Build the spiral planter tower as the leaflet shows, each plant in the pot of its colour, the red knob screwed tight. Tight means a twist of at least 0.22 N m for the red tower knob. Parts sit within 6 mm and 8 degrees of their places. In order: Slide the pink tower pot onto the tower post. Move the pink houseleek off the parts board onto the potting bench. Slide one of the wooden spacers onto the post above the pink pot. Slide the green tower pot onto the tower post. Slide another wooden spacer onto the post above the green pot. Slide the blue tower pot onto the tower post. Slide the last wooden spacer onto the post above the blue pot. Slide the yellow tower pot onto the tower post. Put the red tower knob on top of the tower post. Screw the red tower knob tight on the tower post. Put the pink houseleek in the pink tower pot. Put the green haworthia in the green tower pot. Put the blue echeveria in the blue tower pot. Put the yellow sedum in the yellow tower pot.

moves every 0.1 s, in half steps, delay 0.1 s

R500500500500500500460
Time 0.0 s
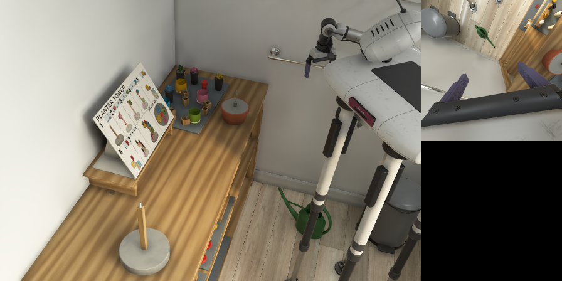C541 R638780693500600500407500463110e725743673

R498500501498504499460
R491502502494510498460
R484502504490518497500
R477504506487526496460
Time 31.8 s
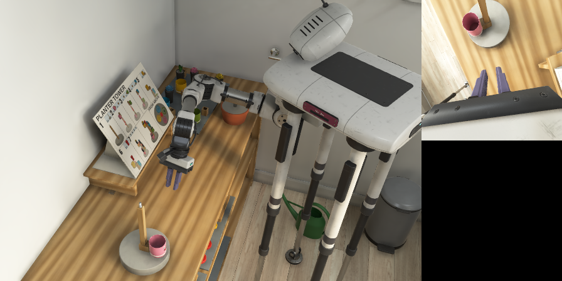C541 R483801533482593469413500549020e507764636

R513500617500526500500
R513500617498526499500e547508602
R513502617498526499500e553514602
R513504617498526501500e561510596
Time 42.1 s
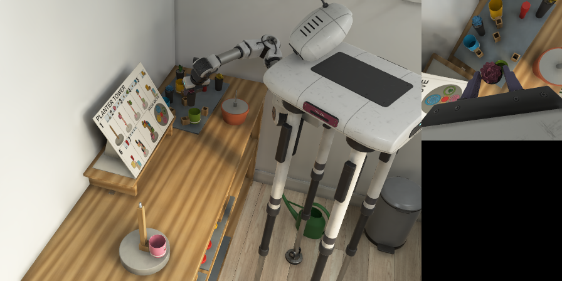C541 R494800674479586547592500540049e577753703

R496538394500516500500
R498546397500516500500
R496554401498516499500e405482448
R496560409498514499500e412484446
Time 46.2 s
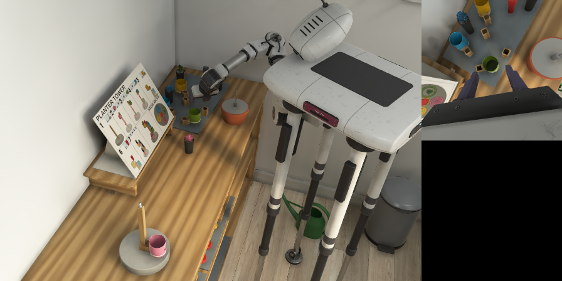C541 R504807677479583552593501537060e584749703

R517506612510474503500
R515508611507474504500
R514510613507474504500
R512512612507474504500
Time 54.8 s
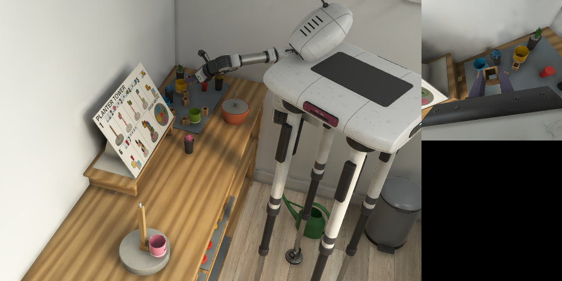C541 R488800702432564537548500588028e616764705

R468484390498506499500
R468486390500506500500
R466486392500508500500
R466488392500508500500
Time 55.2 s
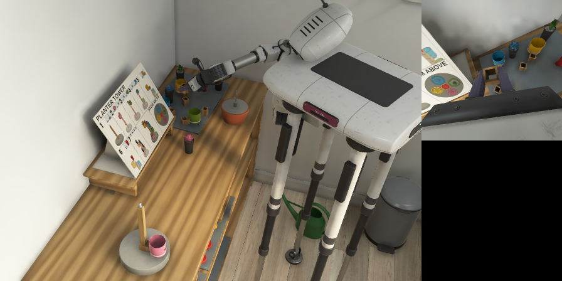C541 R483797679434564540552500586028e597757706

R466490392500506500500
R466492392500506500500e372462461
R464496391500508500500
R462500390500508500500
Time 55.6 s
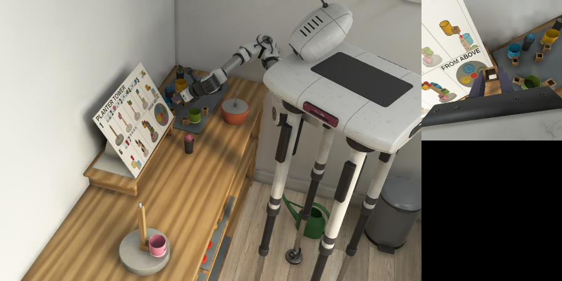C541 R476795656436564543556500583028e571750701

R463508393501506498500
R464516399500506500500
R471526416500506500500
R478532441
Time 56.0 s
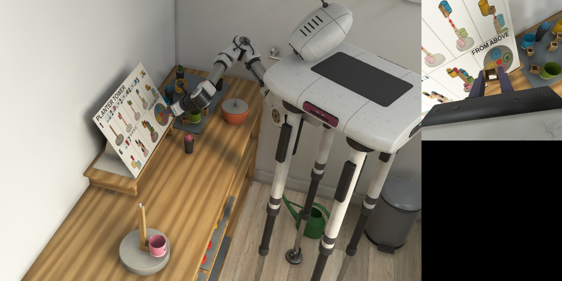C541 R469796633439564547561500580028e545747687

R487526467498502499500
R496512486
hold
hold
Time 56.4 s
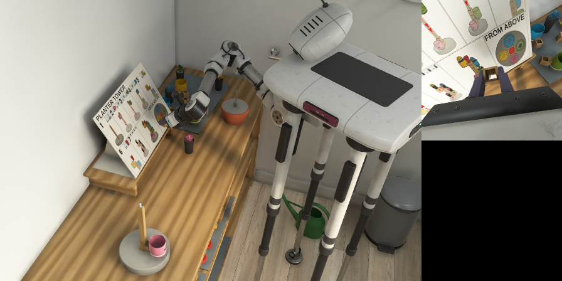C541 R466801625440564548562500578028e535749680

hold
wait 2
R500492500e501486498
R500476500e501470498
R500458500e501458498
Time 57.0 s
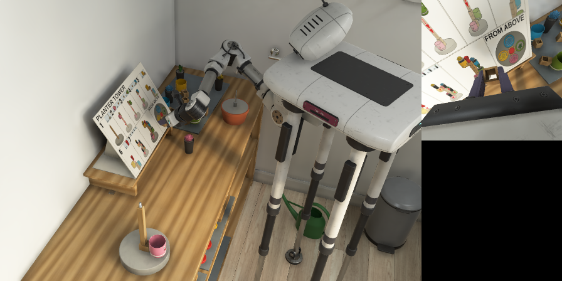C541 R466800625440564548562500578028e536748680

R500448500e502454501
R500448500e502454501
R500452500e500454500
R500456500e500454500
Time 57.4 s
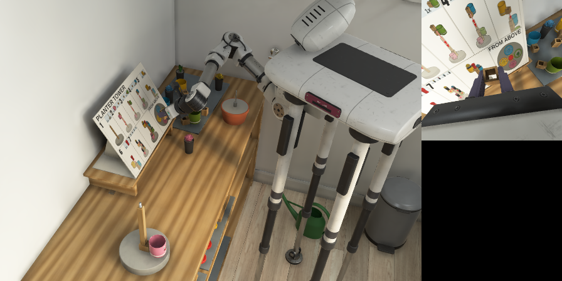C541 R466789624440564548562500578028e536739680

R500460500e498456499
R500470500e496464499
hold
hold
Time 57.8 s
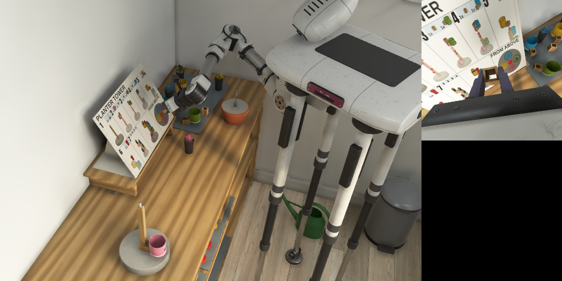C541 R466782625440564548562500578028e536730680

hold
hold
hold
B500500501
B500500509
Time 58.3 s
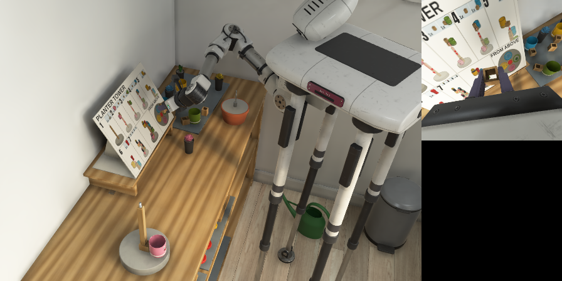C541 R466782625440564548562500578028e536729680

B500500522
B500500536
B500500549
R500500500 B500500560
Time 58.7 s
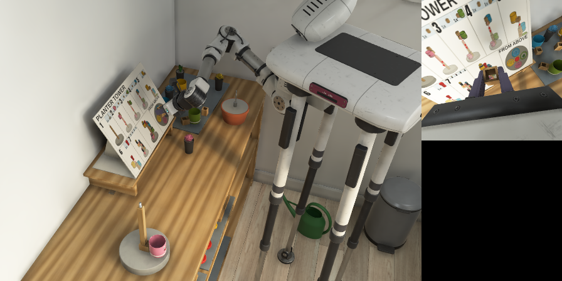C541 R464782615437564544558500582028e530729674

B500500568
B500500573
B500500574
B500500572
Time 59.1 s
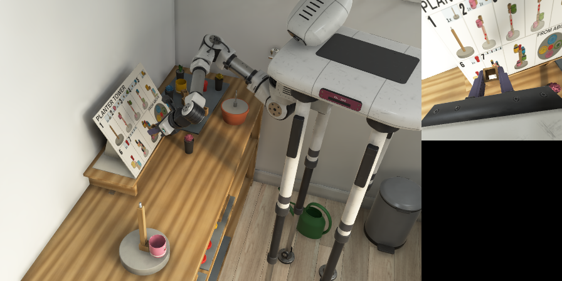C541 R459782582430564532541500591028e513729652

B500500567
B500500559
B500500548
B500500535
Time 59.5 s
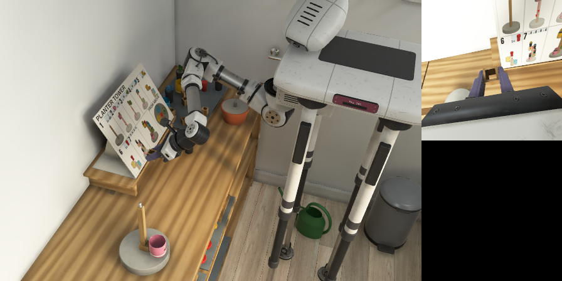C541 R461782547425564517523500597028e500729626

B500500521
hold
hold
hold
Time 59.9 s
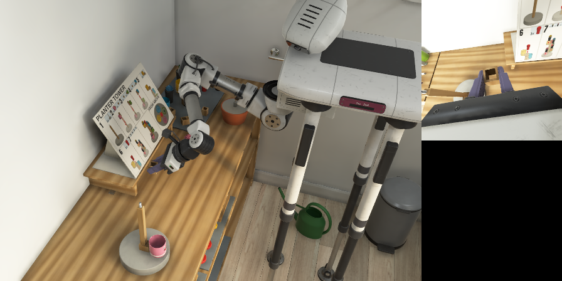C541 R464782534424564512516500599028e497729617

hold
hold
R496482484
R492464464500502500500
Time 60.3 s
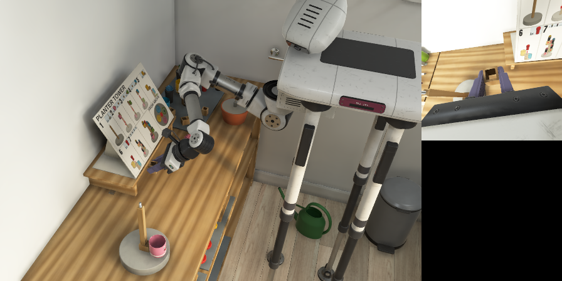C541 R464782535424564512516500599028e497729617

R489448440500504500500
R483442424500506500500
R481444411500506500500
R479452404500506500500
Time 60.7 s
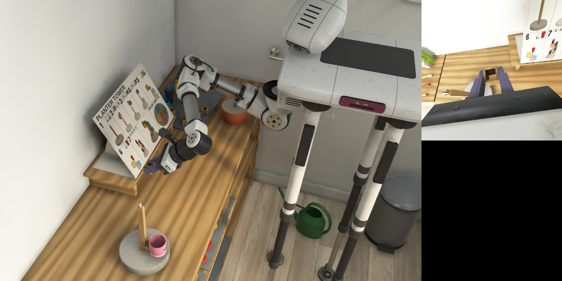C541 R462772524425564514519500598028e496726606

R479460397499504502500
R477468395499504502500
R478482393499504502500
R477494395499504502500
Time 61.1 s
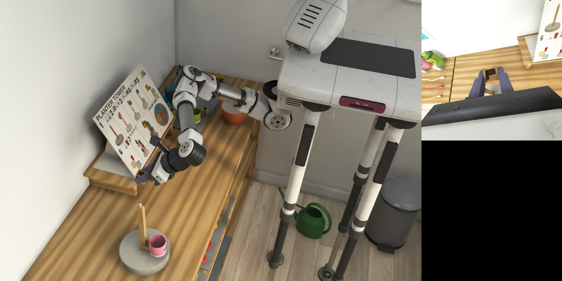C541 R458764503426565517523500597028e496724584

R479518402499504502500
R482538415499504502500
R486548442499504502500
R493544469
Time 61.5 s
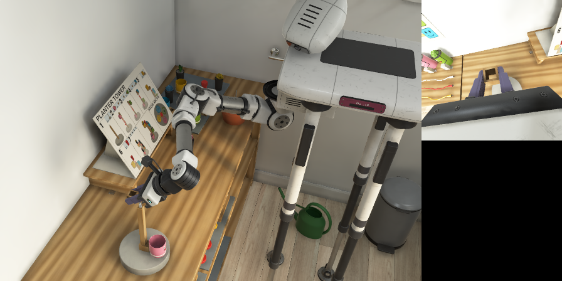C541 R455766482426564520527500596028e499729562

R497528489500500500500
hold
hold
hold
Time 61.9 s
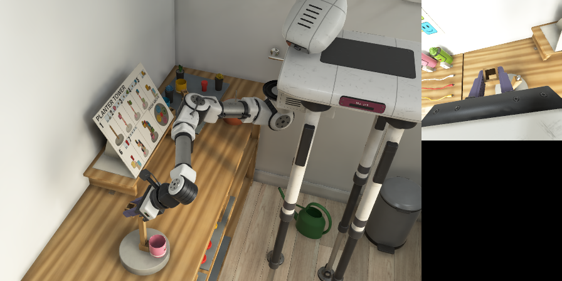C541 R454772478426564521527500596028e500733557

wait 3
R499500502
hold
R499500502
hold
hold
R507500519
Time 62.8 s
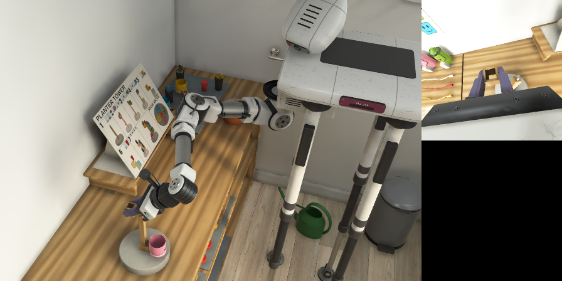C541 R454772478426564521527500596028e500733557

R514500538
R518498551
R521500554
R517508547501502498500
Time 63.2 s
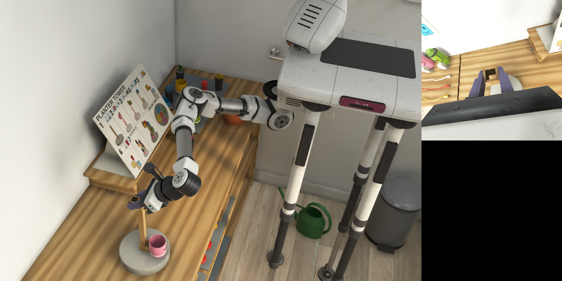C541 R456772487426564521527501596028e498731564

R512514535
R507522519
R503528505
R500530500
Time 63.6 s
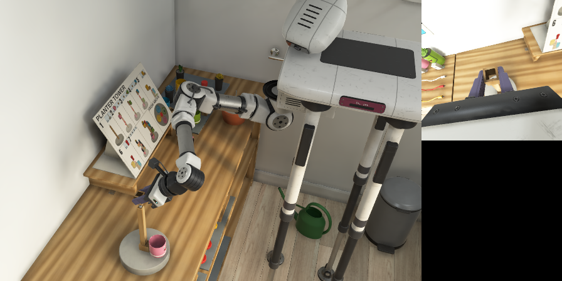C541 R458775493427564521528500596028e496731571

R501530498
R500528500
R500526500
R500518500
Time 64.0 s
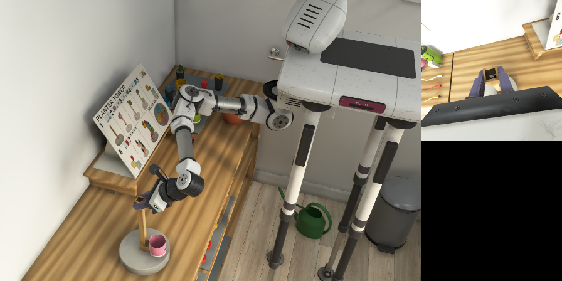C541 R458781493426564521528500596028e495734570

hold
hold
hold
hold
R500518500
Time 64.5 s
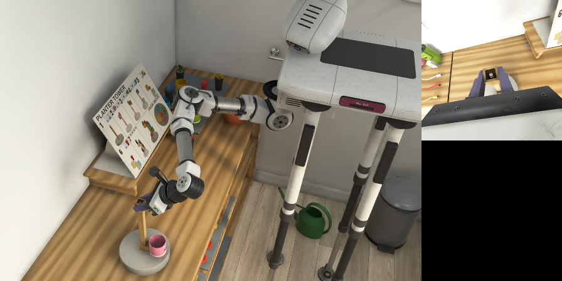C541 R458783493427564521528500596028e495735570

R500540500
R500560500
R500570500
R500574500
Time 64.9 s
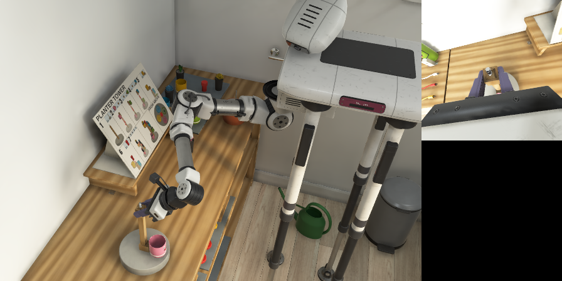C541 R458792493427564522528500596028e494738570

R502576501
R502574501
R500574500
R500576500
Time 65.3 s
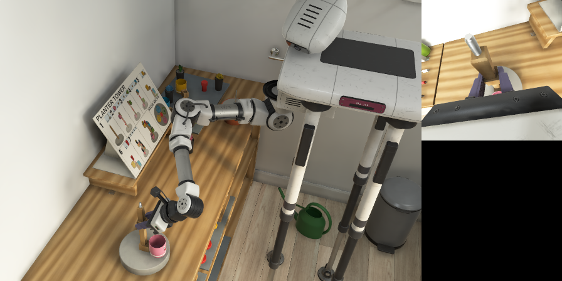C541 R458807492427564522528500596028e492746568

R500574500
R500568500
R500560500
R502546501
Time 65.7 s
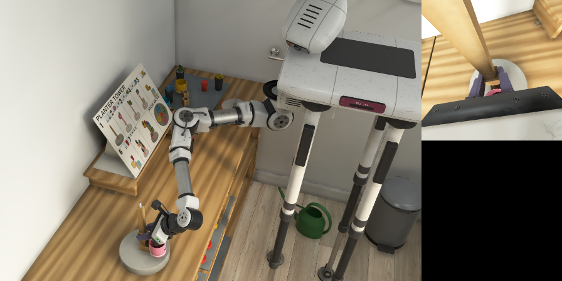C541 R458822492426564522528500596028e492755566

R500532500
R500516500
R502506501
hold
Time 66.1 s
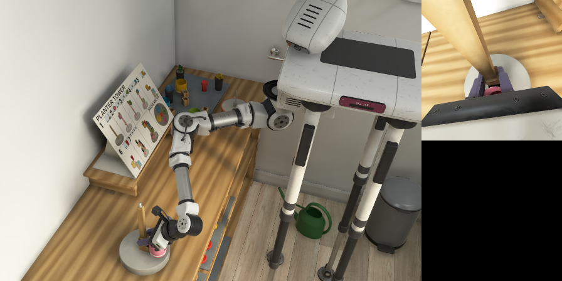C541 R458828492426564522528500596028e492759565

hold
R500500500500500500510
R500500500500500500508
hold
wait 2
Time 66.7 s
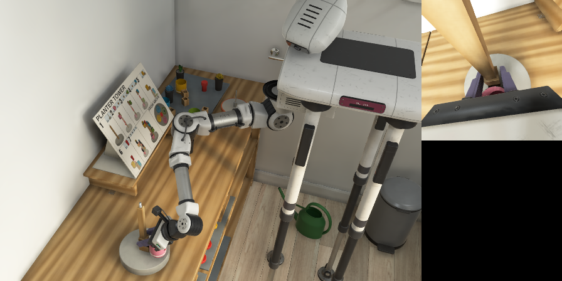C541 R458828493426564522528500596036e492759565

hold
R509490497
R528476492
R544462486
R555454485
R561454499499500496500e504454499
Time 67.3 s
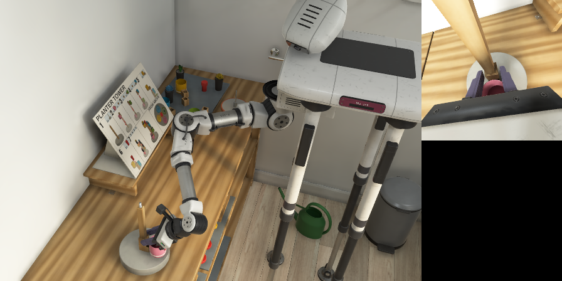C541 R463824491426564521528500596036e493757564

R567458528497500491500e504424516
R558466563496502486500e498418549
R539478593495502482500e490438589
R521488611496502480500
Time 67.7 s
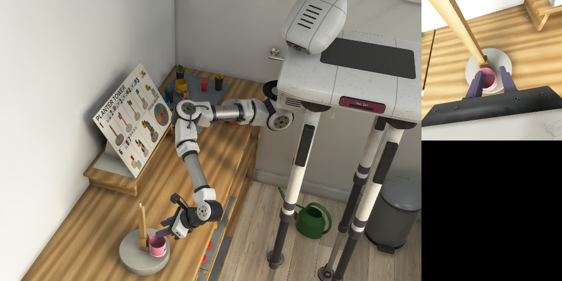C541 R476815496430568520528501596036e493744567

R508492617494502479500
R504492618494502479500
R502494618495500482500e507498644
R500496617495500482500e518504648
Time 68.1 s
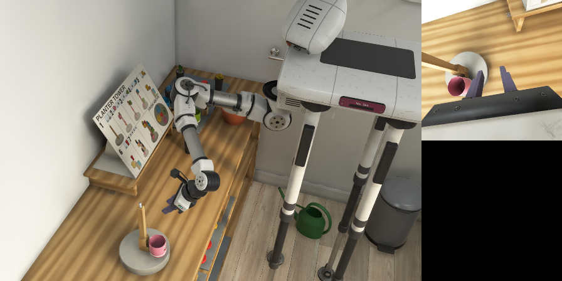C541 R478813520440578517528501596036e491738593

R498498616495502482500
R498498616495502482500
R499498615495500482500
R498498616493500481500
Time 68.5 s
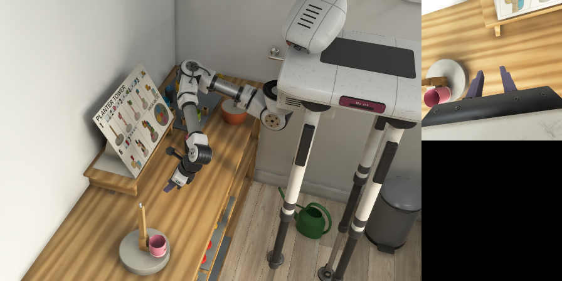C541 R478812544451586514528500596036e497738623

R498498616493500481500
R499500615495500482500
R499500615495500482500
R501500615495502482500
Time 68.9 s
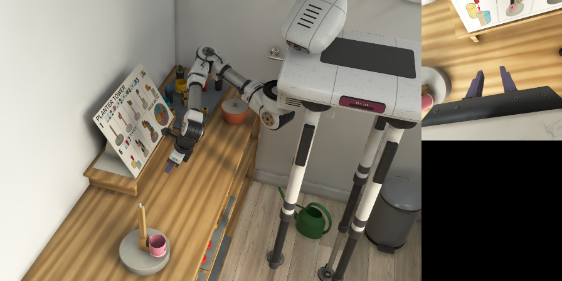C541 R477812568463592510528501596036e513738650

R501500615495502482500
R503502614495500482500
R505504616495500482500
R505504616494500484500
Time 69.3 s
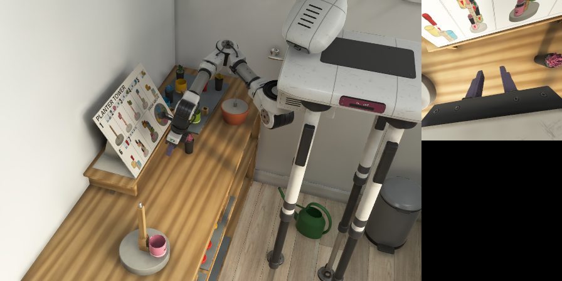C541 R476812592476597507529500596036e533740668

R505504614496500486500
R507504615499500489500
R509506616
R513506617e581516522
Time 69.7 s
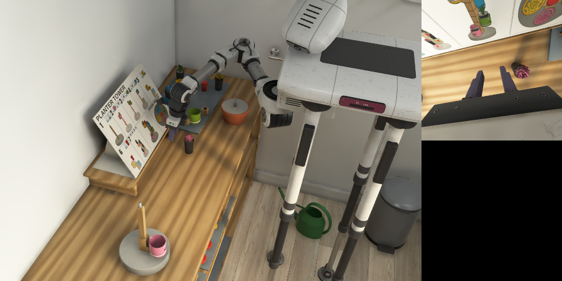C541 R477813617486599504528500596036e551742676

R515508615
R517510616
R522512613
R529512611
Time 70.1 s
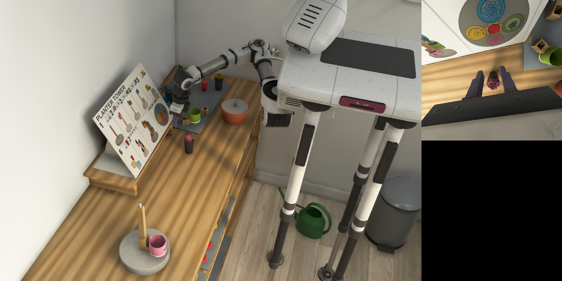C541 R479814641486599504528500596036e568746681

R536514609
R544518603
R553522595
R554520577
